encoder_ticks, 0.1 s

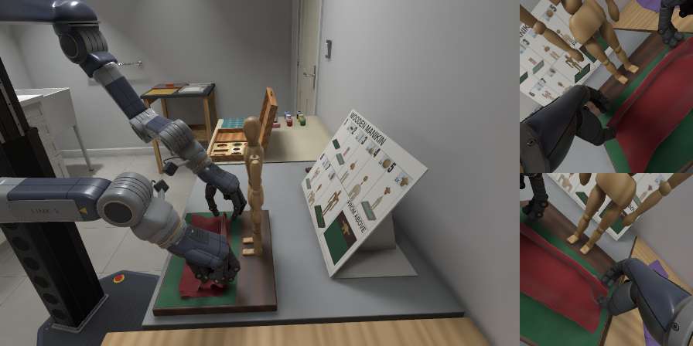R joints 41 47 -65 63 46 -52 -8, 623 -234 52, 0 0 -100, 94 33 0, 23, tips 16 31 123, 24 71 125, 6 68 124, -10 40 64, -21 39 57. L joints -7 37 -39 65 -4 -67 46, 579 -20 53, 0 0 -100, -100 1 0, 35, tips 15 -22 124, 24 -72 125, 7 -72 125, -10 -40 66, -22 -40 59. Torso joints 646. Base. Camera 811 -606 491, -20 87 -46, 98 21 -3
2517,2580,1310,2770,2573,1461,1952,23,16,31,123,24,71,125,6,68,124,-10,40,64,-21,39,57,1967,2463,1607,2792,2006,1281,2568,35,15,-22,124,24,-72,125,7,-72,125,-10,-40,66,-22,-40,59,646,0,0,2048

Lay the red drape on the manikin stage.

2533,2591,1317,2820,2568,1415,1972,34,15,22,125,23,72,126,6,72,126,-10,40,65,-21,39,59,1968,2472,1613,2837,2013,1230,2554,35,15,-22,124,24,-71,126,6,-72,125,-10,-40,66,-21,-39,59,646,0,0,2048
